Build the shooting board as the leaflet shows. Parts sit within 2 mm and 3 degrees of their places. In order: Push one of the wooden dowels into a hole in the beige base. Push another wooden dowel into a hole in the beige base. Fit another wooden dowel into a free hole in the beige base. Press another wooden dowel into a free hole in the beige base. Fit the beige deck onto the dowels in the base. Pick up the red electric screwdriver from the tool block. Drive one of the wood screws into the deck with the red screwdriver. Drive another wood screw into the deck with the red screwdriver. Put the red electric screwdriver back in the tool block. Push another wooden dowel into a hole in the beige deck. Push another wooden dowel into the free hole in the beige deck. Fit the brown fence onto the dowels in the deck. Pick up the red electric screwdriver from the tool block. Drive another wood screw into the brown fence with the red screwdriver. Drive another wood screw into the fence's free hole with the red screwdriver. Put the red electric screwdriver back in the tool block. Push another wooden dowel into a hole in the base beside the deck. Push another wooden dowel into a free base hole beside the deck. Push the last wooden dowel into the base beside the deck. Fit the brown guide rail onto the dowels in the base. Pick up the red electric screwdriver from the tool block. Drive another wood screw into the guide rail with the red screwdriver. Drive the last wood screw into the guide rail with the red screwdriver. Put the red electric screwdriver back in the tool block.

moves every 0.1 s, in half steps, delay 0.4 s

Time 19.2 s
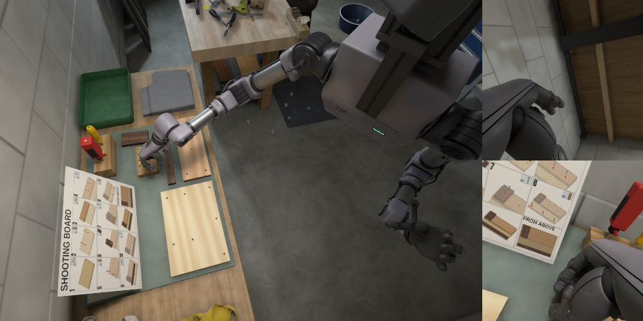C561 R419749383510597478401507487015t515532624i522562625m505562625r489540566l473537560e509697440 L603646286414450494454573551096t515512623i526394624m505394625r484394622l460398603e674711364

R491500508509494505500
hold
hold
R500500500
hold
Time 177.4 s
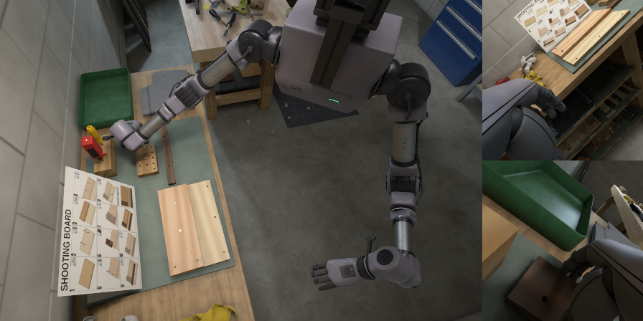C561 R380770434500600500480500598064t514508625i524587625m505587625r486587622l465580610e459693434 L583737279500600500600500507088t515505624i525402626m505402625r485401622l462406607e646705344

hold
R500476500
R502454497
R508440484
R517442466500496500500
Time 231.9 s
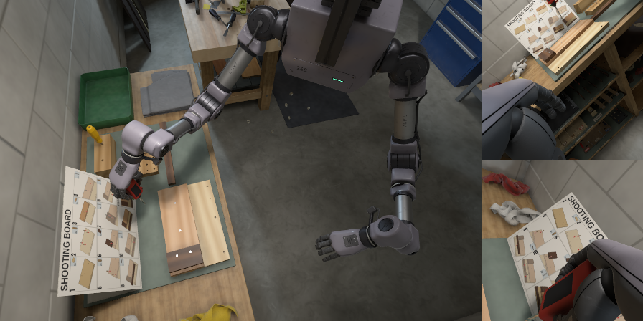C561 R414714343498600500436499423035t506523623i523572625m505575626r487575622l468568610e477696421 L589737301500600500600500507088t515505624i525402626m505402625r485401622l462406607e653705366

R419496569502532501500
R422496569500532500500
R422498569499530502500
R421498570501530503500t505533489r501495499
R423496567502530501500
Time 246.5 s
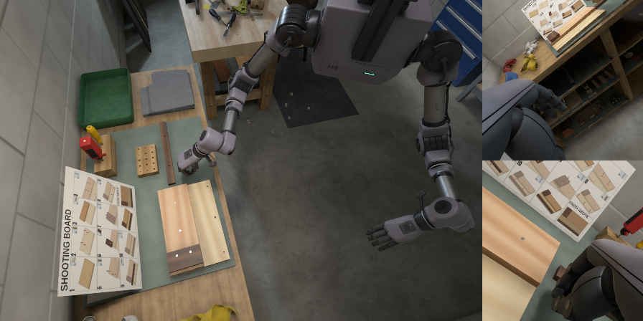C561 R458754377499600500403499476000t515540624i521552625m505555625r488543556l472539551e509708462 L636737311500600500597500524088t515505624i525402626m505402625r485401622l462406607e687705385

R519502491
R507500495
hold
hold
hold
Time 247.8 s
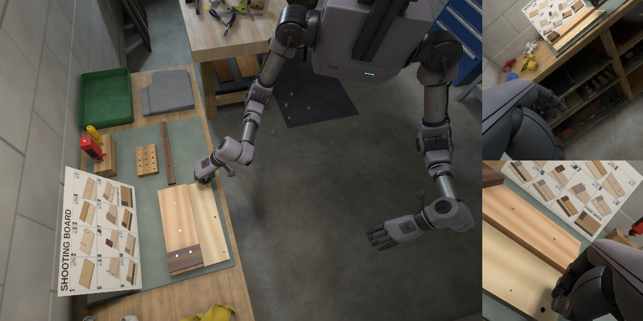C561 R473755369500600500403500476000t515540624i521552625m505555625r488543556l472539551e528716451 L636737311500600500597500524088t515505624i525402626m505402625r485401622l462406607e688705385

R503536500
R501532499
R499522499
R500514500
R500508500
R500508500
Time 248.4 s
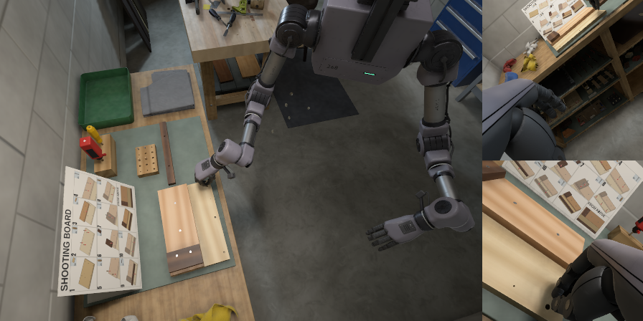C561 R473761369500600500403500476000t515540624i521552625m505555625r488543556l472539551e529716451 L636737311500600500597500524088t515505624i525402626m505402625r485401622l462406607e688705385

R500508500
R501508501
R501506501
R500506503
hold
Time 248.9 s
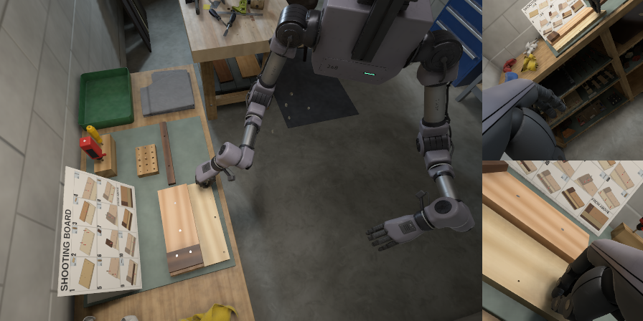C561 R473765369500600500403500476000t515540624i521552625m505555625r488543556l472539551e530716451 L636737311500600500597500524088t515505624i525402626m505402625r485401622l462406607e688705385

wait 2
Rt500504499i500499500m500498499
R501502501t499500500i500499500m500499500
R501500501t500499500i500501500m500501500
R500498503m500501500
R499492501t500499500i500502500m500501500
R499484501t500499500m500501500
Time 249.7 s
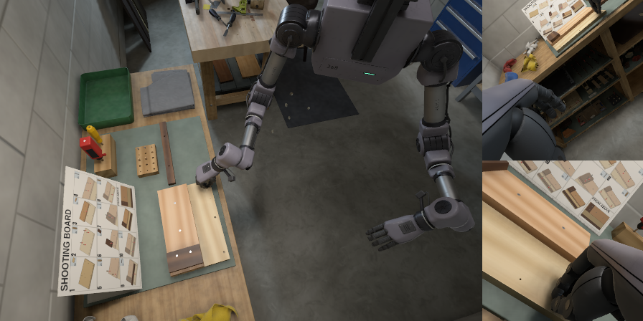C561 R473766369500600500403499476000t515540624i521552625m505555625r488543556l472539551e530716451 L636737311500600500597500524088t515505624i525402626m505402625r485401622l462406607e688705385

R494480500t500495500i501505500m500505500
R490482499t500495500i501508500r500498504l500499504
R477488498t500495500r500499505l500499505
R470496500r500499505l500500506
R480504501i500501500r500499506l500499505
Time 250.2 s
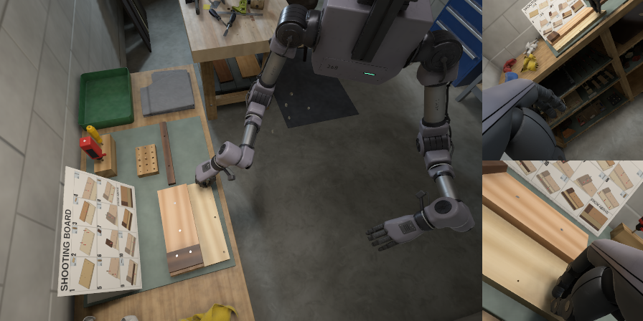C561 R473763369500600500403500476003t515538624i521554625m505557625r488543556l472539551e530716451 L636737311500600500597500524088t515505624i525402626m505402625r485401622l462406607e688705385

R494510500
R503514500r500499504
R503518500r500499502l500500501
R504522504
R507526507
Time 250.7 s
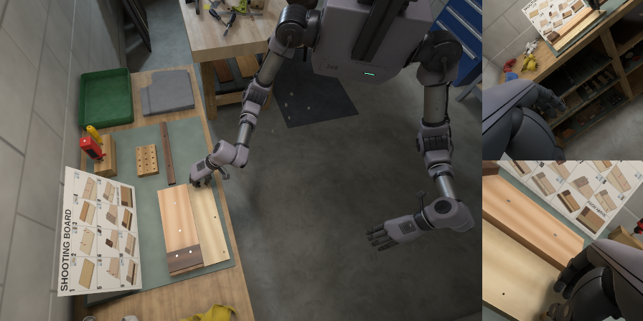C561 R468762369500600500403500476014t515532624i522562625m505561625r489541563l473538558e525715451 L636737311500600500597500524088t515505624i525402626m505402625r485401622l462406607e688705385

R510528510
R510530510
Rt502498501
hold
Rt502496502
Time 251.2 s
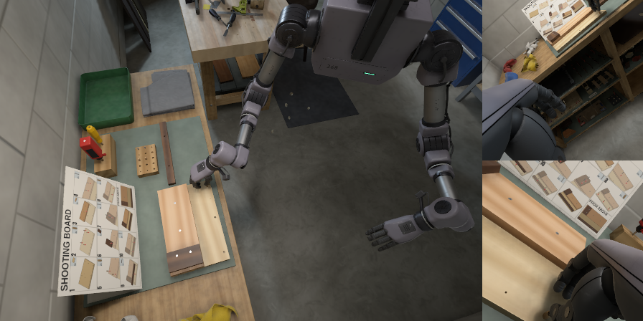C561 R468763369500600499403500476014t514533624i522562625m505561625r489540566l473538560e525715451 L636737311500600500597500524088t515505624i525402626m505402625r485401622l462406607e688704385

hold
R505522507t502495502
R502510504
R499494499t502494502
R497472497t501494502
R493454499t499498501
R472450512t499502499
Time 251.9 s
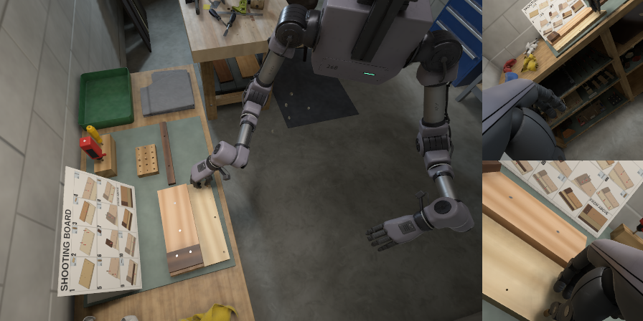C561 R468764369500600499403500475012t515534624i522562625m505561625r489540566l473538560e526715452 L636737311500600500597500524088t515505624i525402626m505402625r485401622l462406607e687705385

R447458528t499503499
R424474538
R411490543
R407498545
R406498546
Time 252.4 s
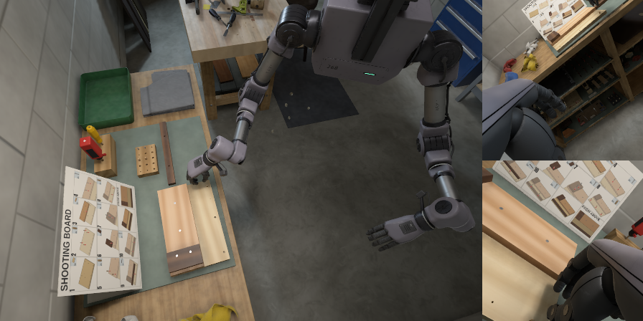C561 R464755371500600500403500476016t516530625i522562625m505561625r489540566l473538560e521714453 L636737311500600500597500524088t515505624i525402626m505402625r485401622l462406607e688705385

R407496548500500500500
R404496548
R404496548
R406498546
R408498546
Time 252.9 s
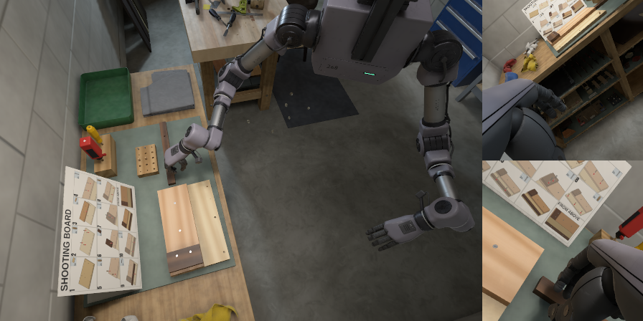C561 R440752383500600500403500476015t516531625i522562625m505561625r489540566l473538560e499701464 L636737311500600500597500524088t515505624i525402626m505402625r485401622l462406607e688705385

R410498545
R422496540
R439496531
R458500521
R471500514
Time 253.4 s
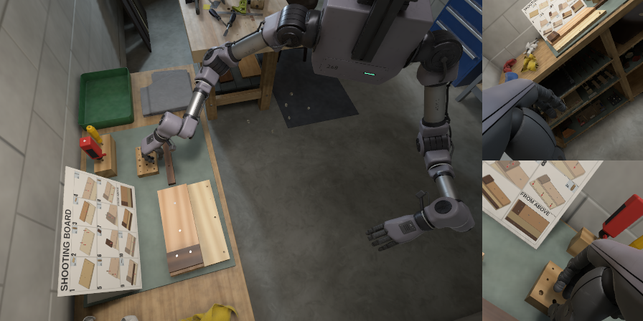C561 R415752395500600500403500476015t516532625i522562625m505561625r489540566l473538560e484685469 L636737311500600500597500524088t515505624i525402626m505402625r485401622l462406607e688705385

R486500506
hold
hold
hold
hold
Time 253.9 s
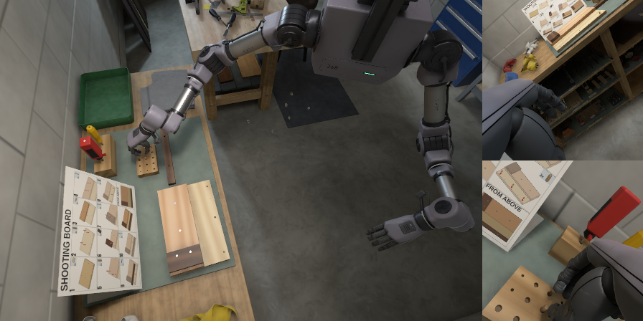C561 R402751402500600500403500476015t516532625i522562625m505561625r489540566l473538560e480681467 L636737311500600500597500524088t515505624i525402626m505402625r485401622l462406607e688705385

R500514500
R500528500
R500540500
R500544500
R500540500
R500530500
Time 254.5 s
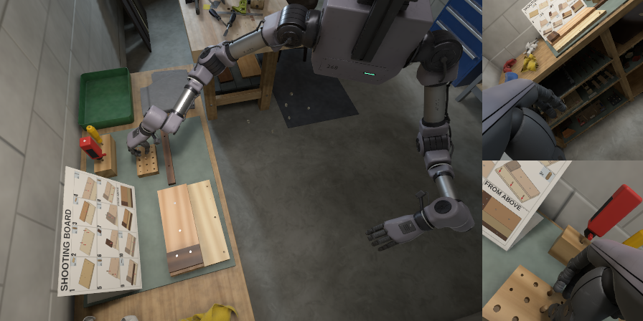C561 R402753402500600500403500476015t516532625i522562625m505561625r489540566l473538560e481682466 L636737311500600500597500524088t515505624i525402626m505402625r485401622l462406607e688705385

R500518500
R500512500
hold
hold
hold
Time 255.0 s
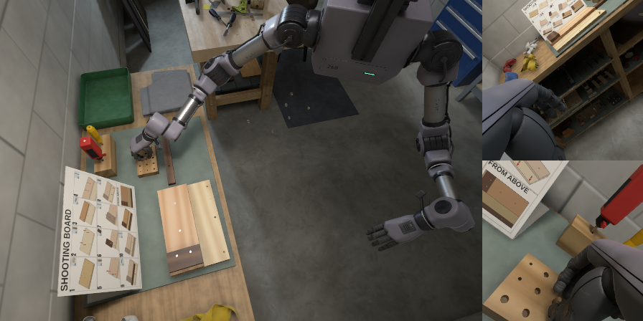C561 R402763402500600500403500476015t516532625i522562625m505561625r489540566l473538560e485689460 L636737311500600500597500524088t515505624i525402626m505402625r485401622l462406607e688705385

hold
Rt499502500m500499500
Rt500505500i500496500m500495500
Rt500506500
Rt500507500i500496500m500495500
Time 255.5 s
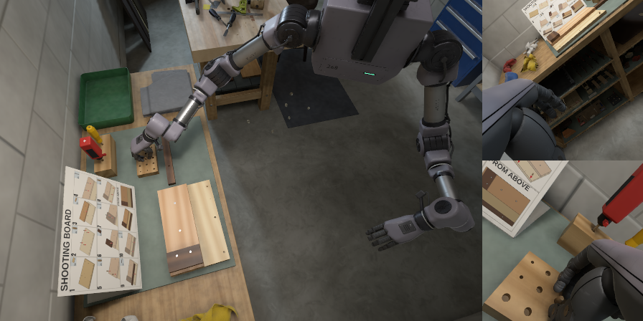C561 R402764402500600500403500476015t515532625i522562625m505561625r489540566l473538560e486690459 L636737311500600500597500524088t515505624i525402626m505402625r485401622l462406607e688705385

Rt500507499i500495500m500495500
Rt500507499m500495500
Ri500495500m500495500
Rt500503499i500499500m500498499
Rt500507498i500497499m500497498r500500499l500500499
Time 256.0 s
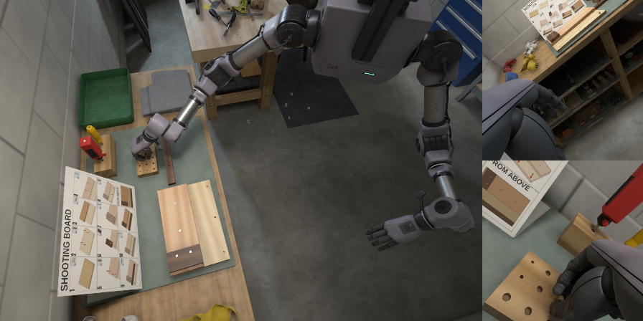C561 R402763402500600500403500476005t515537625i521558625m505556625r489540566l473538560e486690459 L636737311500600500597500524088t515505624i525402626m505402625r485401622l462406607e688705385

Rt501511496i500496498m500496497r500500497l500500497
hold
R500500500m500495498r500500497
R500482500i500495498r500500497l500500498
R501460499
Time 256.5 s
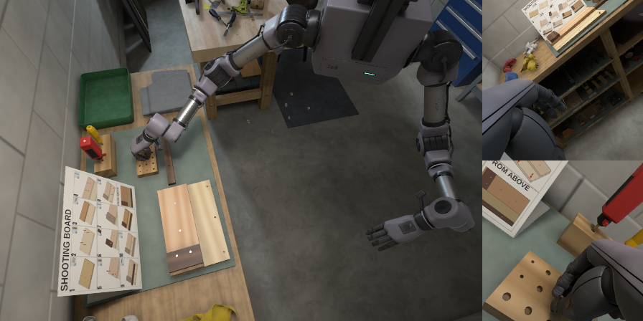C561 R402764402500600500403500476000t515539625i521555626m505553626r489540565l473538559e486690459 L636737311500600500597500524088t515505624i525402626m505402625r485401622l462406607e688705385

R515446487500498500500r500500497l500500498
R534446472500496500500
R556462454500494500500r500501497l500501498
R571478441501494499500
R580490435500492497500
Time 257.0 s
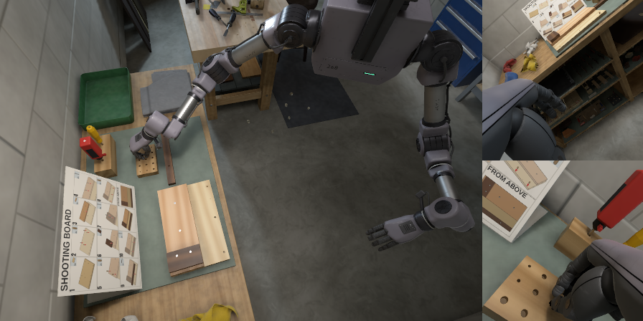C561 R402758402500600500403500476000t515541624i521555625m505553626r489540561l473538555e484688462 L636737311500600500597500524088t515505624i525402626m505402625r485401622l462406607e688705385

R579492432499492499500r500501498l500501498
R580492435500492500500
R580494435500492500500
R580498435500492500500
R581500430500492497500
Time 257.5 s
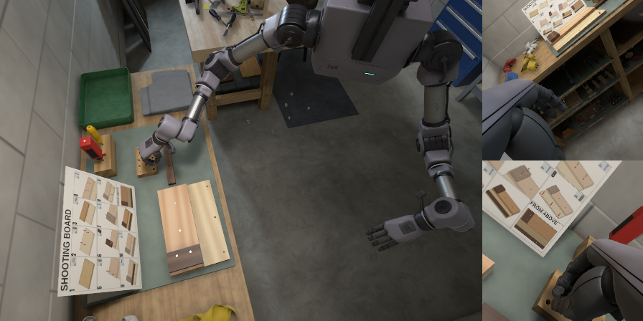C561 R419750387500600500405500470000t515541624i521555625m505553626r488541557l473539553e485688465 L636737311500600500597500524088t515505624i525402626m505402625r485401622l462406607e688705385

R579502432500494497500
R579502432500492500500
R581508433500492500500
R580510435500492500500
R581512433500492500500
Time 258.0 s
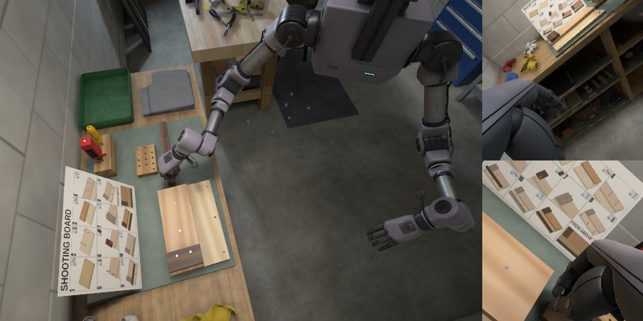C561 R441749369500600500407500463000t515541624i521555625m505553626r488542556l472539552e498701455 L636737311500600500597500524088t515505624i525402626m505402625r485401622l462406607e687705385

R580514435500494500500
R580516435500494500500
R577514438500492500500
R567514445499494499500
R553512454499494499500
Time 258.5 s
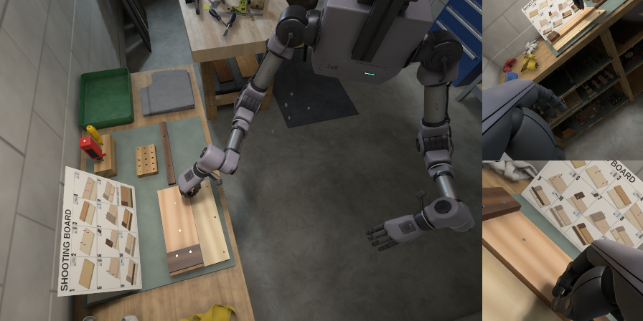C561 R463751351500600500410500457000t515541624i521555625m505553626r488542556l472539552e517712438 L636737311500600500597500524088t515505624i525402626m505402625r485401622l462406607e687705385

R537508469500496500500
R526504478
R514502488
hold
hold
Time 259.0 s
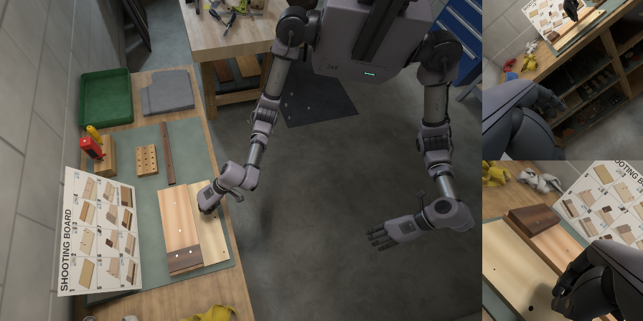C561 R480755337500600500412500452000t515541624i521555625m505553626r488542556l472539552e534714424 L636737311500600500597500524088t515505624i525402626m505402625r485401622l462406607e688705385

Rt500508497r500501500l500501499
R500500500
hold
hold
R500512500
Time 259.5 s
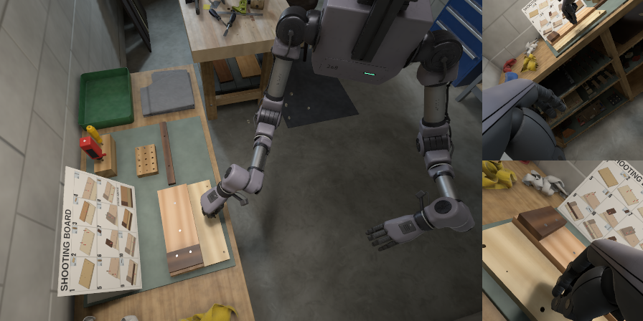C561 R483755334500600500412500452000t515541624i521555625m505553626r488542556l472539551e537713421 L636737311500600500597500524088t515505624i525402626m505402625r485401622l462406607e687705385

R500528500
R500536500
R500534500
R500524500
R500514500
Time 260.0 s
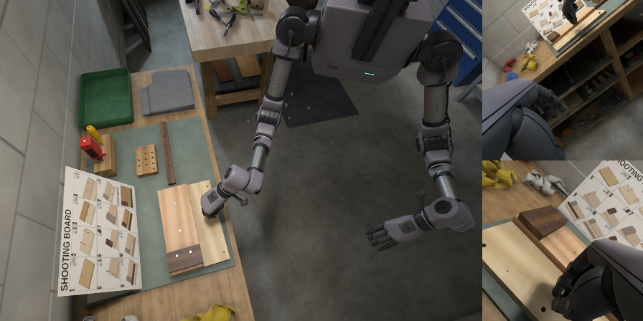C561 R483757334500600500412500452000t515540624i521555625m505553626r488543556l472540551e537713421 L636737311500600500597500524088t515505624i525402626m505402625r485401622l462406607e688705385

R500510500
R500508500
R500506500
R500506500
R500506500
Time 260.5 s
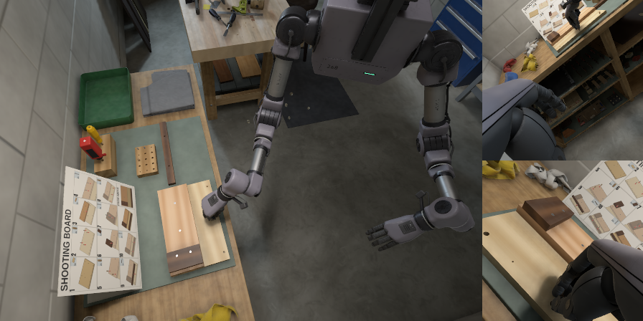C561 R483764334500600500412500452000t515540624i521555625m505553626r488543556l472540551e537713421 L636737311500600500597500524088t515505624i525402626m505402625r485401622l462406607e688705385

R499506501
hold
hold
hold
Rt500506498i500498499m500498499
